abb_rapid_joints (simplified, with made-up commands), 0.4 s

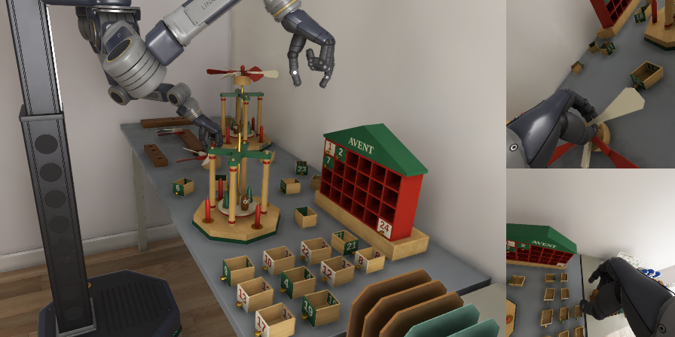R joints 89 84 -49 76 65 -91 6, 404 -623 443, 0 0 -100, 86 -50 0, 22, tips 15 21 124, 15 73 126, 7 43 74, -10 40 66, -21 39 59. L joints 52 32 -105 101 11 -58 34, 421 25 78, 2 -2 -100, -88 47 -2, 7, tips 14 -35 124, 23 -57 125, 6 -57 125, -10 -43 56, -22 -42 51. Torso joints 648. Base. Camera -63 -1313 568, 41 83 -37, 90 -43 4
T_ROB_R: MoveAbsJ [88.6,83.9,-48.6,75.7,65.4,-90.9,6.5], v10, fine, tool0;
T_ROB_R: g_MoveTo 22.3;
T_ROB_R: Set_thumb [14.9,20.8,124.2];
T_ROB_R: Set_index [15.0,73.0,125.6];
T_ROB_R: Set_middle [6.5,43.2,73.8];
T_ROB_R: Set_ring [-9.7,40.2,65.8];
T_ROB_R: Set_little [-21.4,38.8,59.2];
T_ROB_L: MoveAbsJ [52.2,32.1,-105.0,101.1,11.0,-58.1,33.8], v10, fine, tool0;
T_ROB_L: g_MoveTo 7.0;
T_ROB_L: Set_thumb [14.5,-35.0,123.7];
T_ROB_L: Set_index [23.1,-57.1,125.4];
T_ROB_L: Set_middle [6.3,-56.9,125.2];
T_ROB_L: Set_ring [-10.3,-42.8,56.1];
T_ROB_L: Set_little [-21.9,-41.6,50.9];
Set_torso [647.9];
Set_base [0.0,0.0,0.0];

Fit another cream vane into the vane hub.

T_ROB_R: g_MoveTo 22.5;
T_ROB_R: Set_thumb [14.9,20.9,124.2];
T_ROB_R: Set_index [15.5,72.9,124.8];
T_ROB_R: Set_middle [6.5,43.3,74.0];
T_ROB_R: Set_ring [-9.8,40.2,65.4];
T_ROB_R: Set_little [-21.2,38.8,59.3];
T_ROB_L: MoveAbsJ [53.3,31.5,-106.1,99.9,10.5,-56.6,34.1], v30, fine, tool0;
T_ROB_L: g_MoveTo 0.0;
T_ROB_L: Set_thumb [14.9,-47.0,119.7];
T_ROB_L: Set_index [22.8,-50.5,123.3];
T_ROB_L: Set_middle [5.6,-49.3,122.3];
T_ROB_L: Set_ring [-10.6,-42.3,55.8];
T_ROB_L: Set_little [-21.4,-41.6,50.8];
Set_base [-0.1,0.0,0.0];
